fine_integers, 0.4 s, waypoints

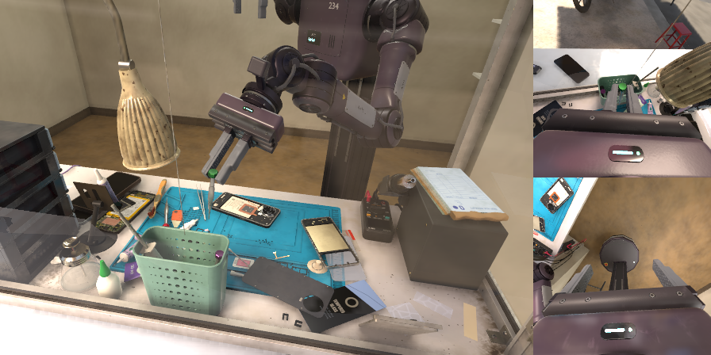R 362 -64 411, 0 0 -100, 0 -100 0, 110. L 717 384 234, 76 26 -60, 45 -88 18, 14. Camera 922 775 494, -52 -68 -52, -81 59 5
36248,-6445,41134,31395,0,-29,11000,71696,38380,23421,-26598,-7644,-13849,1415

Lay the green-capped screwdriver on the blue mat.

36284,-6489,41077,31395,4,-28,11000,70811,37170,22421,-26107,-12001,-12170,15
